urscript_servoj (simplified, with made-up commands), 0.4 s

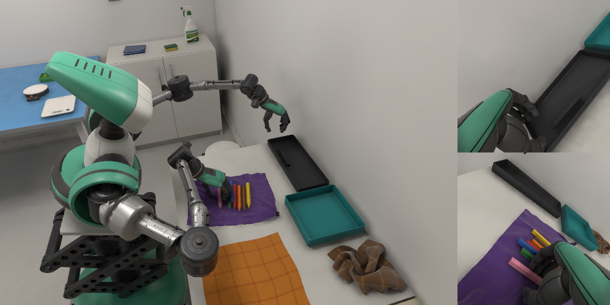R joints 97 47 -80 144 48 -105 97, 427 -88 19, 0 0 -100, 99 -14 0, 32, tips 15 24 124, 21 70 125, 4 71 126, -12 71 122, -27 73 109. L joints 115 30 -80 75 72 -70 31, 719 93 120, 0 0 -100, -96 27 0, 36, tips 15 -21 124, 21 -72 125, 4 -72 125, -13 -73 122, -28 -75 110. Torso joints 87. Base. Camera 333 -831 802, 15 77 -63, 97 -24 -5
right: servoj([1.6995, 0.8183, -1.3906, 2.5161, 0.8346, -1.8305, 1.6883])
right: rq_move(170)
right: set_thumb([0.015, 0.024, 0.124])
right: set_index([0.021, 0.070, 0.125])
right: set_middle([0.004, 0.071, 0.126])
right: set_ring([-0.012, 0.071, 0.122])
right: set_little([-0.027, 0.073, 0.109])
left: servoj([2.0076, 0.5268, -1.3973, 1.3145, 1.2541, -1.2270, 0.5397])
left: rq_move(160)
left: set_thumb([0.015, -0.021, 0.124])
left: set_index([0.021, -0.072, 0.125])
left: set_middle([0.004, -0.072, 0.125])
left: set_ring([-0.013, -0.073, 0.122])
left: set_little([-0.028, -0.075, 0.110])
set_torso([0.087])
set_base([0.000, 0.000, 0.0000])

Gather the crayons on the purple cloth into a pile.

right: servoj([1.6957, 0.8276, -1.3897, 2.5051, 0.8347, -1.8147, 1.6749])
right: rq_move(208)
right: set_thumb([0.015, 0.030, 0.124])
right: set_index([0.021, 0.061, 0.126])
right: set_middle([0.004, 0.061, 0.126])
right: set_ring([-0.012, 0.063, 0.122])
right: set_little([-0.027, 0.065, 0.109])
left: servoj([2.0076, 0.5256, -1.3973, 1.3123, 1.2543, -1.2269, 0.5387])
